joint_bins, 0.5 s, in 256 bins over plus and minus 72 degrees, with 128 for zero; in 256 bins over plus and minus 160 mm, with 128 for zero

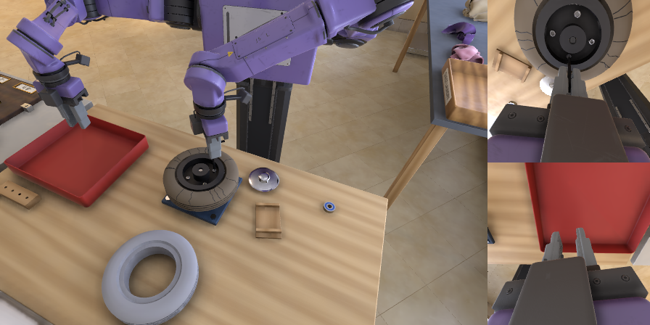R joints 115 86 69 112 -49 -115 63, 431 -420 172, 0 0 -100, 0 -100 0, 25. L joints 123 4 59 95 -34 -75 38, 434 -47 150, 0 0 -100, -83 -56 0, 8. Torso joints 713. Base. Camera 898 123 637, -67 -13 -73, -22 98 2

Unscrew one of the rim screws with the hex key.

128 128 128 128 128 128 128 67 107 135 148 126 114 105 30 0 128 128 128 128
